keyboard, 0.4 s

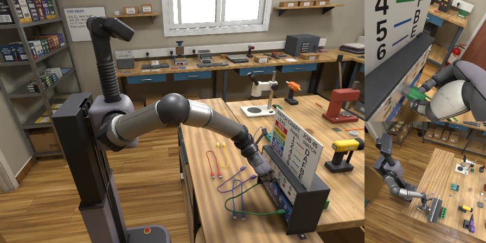R 299 570 605, 52 85 5, 11 -1 -99, 4, tips 12 27 104, 13 49 106, 6 38 52, -8 36 47. Base. Camera 737, -2 47 88, 100 4 0

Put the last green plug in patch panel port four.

> d4 r1 w2 x4 thumb 1 6 -2 index 1 -6 -3
